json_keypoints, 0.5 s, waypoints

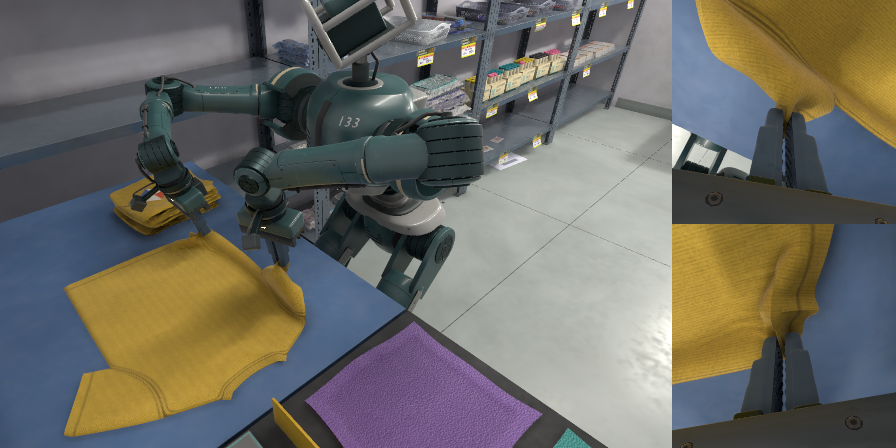R 400 -120 844, -28 0 -96, 0 -100 0, 5. L 363 126 880, -18 -7 -98, 37 -93 0, 5. Base. Camera 744 698 1416, -56 -61 -56, -74 68 0
{"right": {"points": [433.3, -120.1, 958.8, 399.5, -108.0, 843.6, 399.6, -132.7, 843.7]}, "left": {"points": [385.5, 134.8, 997.9, 367.9, 114.9, 880.3, 358.8, 137.8, 880.3]}, "base": [0.0, 0.0, 0.000]}

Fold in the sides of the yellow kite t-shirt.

{"right": {"points": [479.8, -120.9, 956.7, 421.5, -107.9, 851.8, 421.4, -134.2, 851.9]}, "left": {"points": [456.4, 129.1, 1007.8, 417.0, 113.0, 894.8, 414.3, 139.2, 895.1]}, "base": [0.1, -0.3, 0.000]}
